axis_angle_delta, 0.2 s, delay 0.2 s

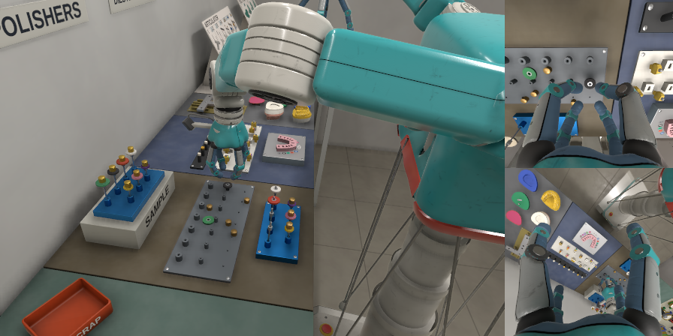R 355 -224 1182, 0 0 -100, 0 100 0, 126, tips 0 -73 123, 72 0 123, 0 72 123, -72 0 123. L 496 68 914, 0 0 -100, 78 -63 0, 30, tips 0 21 123, 21 0 123, 0 -22 123, -22 0 123. Camera 293 676 1341, 20 -81 -55, -96 -26 4

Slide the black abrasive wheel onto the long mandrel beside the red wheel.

right position: 0.0 0.0 0.0; rotation: 0.05 0.57 -0.82 0.1
left position: 0.2 -0.1 -1.5; rotation: -0.34 -0.94 0.00 0.4; gripper: 3.0; thumb: 0.0 -0.1 0.0; index: 0.0 0.0 0.0; middle: 0.0 0.1 0.0; ring: 0.1 0.0 0.0
